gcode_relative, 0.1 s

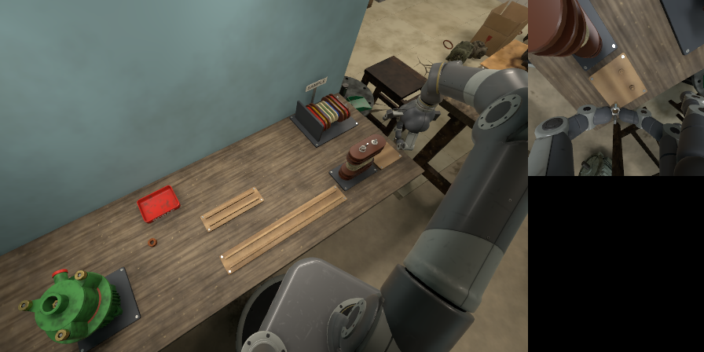R 752 29 106, 1 0 -100, 91 40 1, 9, tips 0 -18 158, 30 110 168, 0 14 160, -30 110 168. Base. Head 29 60. Camera -2 189 846, 44 24 -87, 49 -87 0

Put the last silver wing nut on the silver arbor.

G91 G1 X-6.8 Y5.6 Z24.6 A-0.2 B0.2 C2.6 S0.0
M100 (index) 0.0 -4.2 3.1
M100 (middle) 0.0 -0.9 0.2
M100 (ring) 0.0 -2.6 1.5
